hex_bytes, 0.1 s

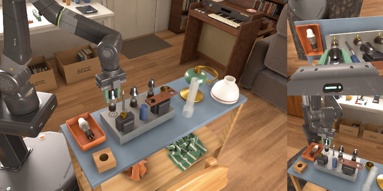R -103 594 700, 0 100 0, 80 0 59, 41. Camera 747, 3 64 77, 100 -5 0

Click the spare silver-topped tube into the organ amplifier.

7FC804817800800800B6E
